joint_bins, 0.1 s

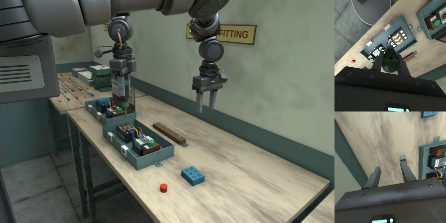R joints 101 9 -123 71 -64 20 59, 617 -149 982, 0 0 -100, -100 -7 0, 54. L joints 115 -2 -112 122 -58 10 -15, 365 17 1039, 1 1 -100, 73 68 1, 34. Torso joints 804. Camera 73 -736 1272, 50 78 -36, 85 -53 2

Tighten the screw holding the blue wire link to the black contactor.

128 128 128 128 128 128 128 126 129 128 127 128 129 128 86 1 128
